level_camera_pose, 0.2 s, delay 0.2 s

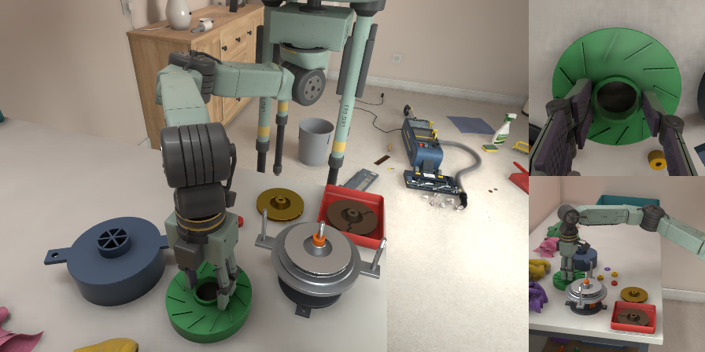R -69 440 299, 0 100 0, -94 0 35, 51. Base. Camera 489, 3 59 80, 100 -4 0
R483610325500600500406500535051 B500500500

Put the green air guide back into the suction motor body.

R483610325500600500406500535041
